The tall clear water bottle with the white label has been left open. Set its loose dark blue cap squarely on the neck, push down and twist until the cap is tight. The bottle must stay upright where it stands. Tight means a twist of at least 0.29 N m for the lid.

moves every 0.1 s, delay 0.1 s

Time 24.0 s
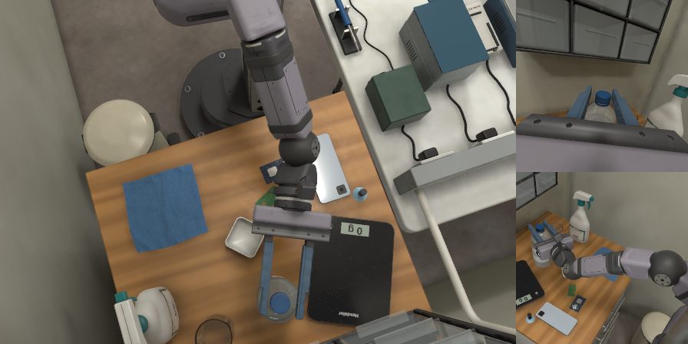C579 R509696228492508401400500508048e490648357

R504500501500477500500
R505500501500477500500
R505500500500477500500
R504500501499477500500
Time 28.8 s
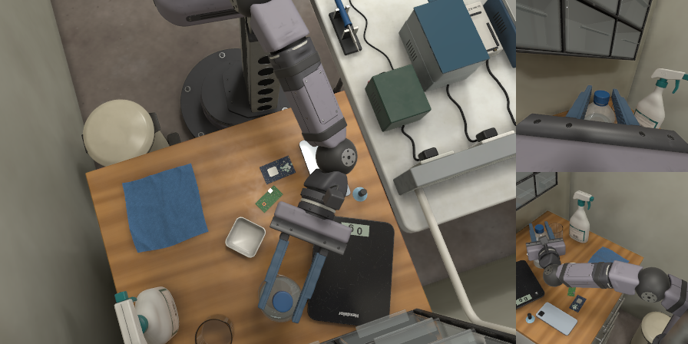C579 R507697229464509407407500536048e499662356

R502500503500480500500
R503501503500481500500
R504502501501486499500
R503502500
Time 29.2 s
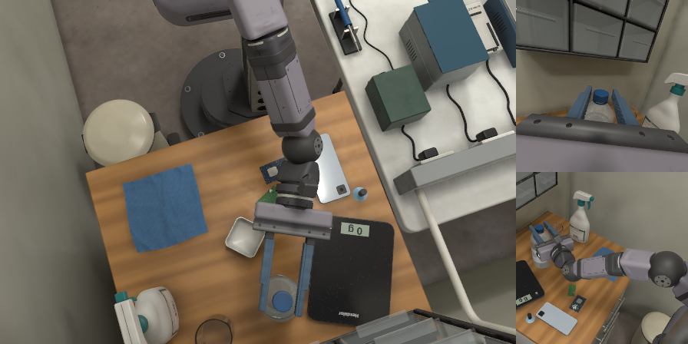C579 R508697229489508401401500511048e491649358

R501500500500499500500
hold
hold
hold
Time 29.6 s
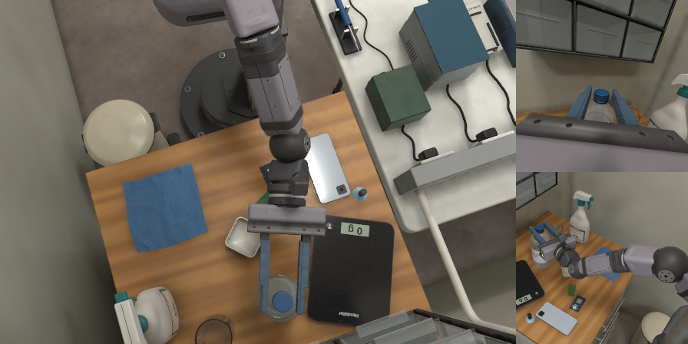C579 R509697229494509401400501506048e489647358

R501500500500500500460
R501500499500500501460
R501500499500500501490
R500500500500500500490
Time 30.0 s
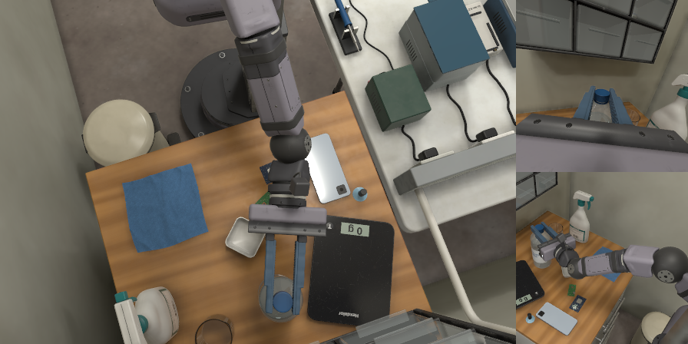C579 R509697229494509401400500506033e489647358

R500500500500500500490
R500505500
R500512500502500500500
R500519500504500500500
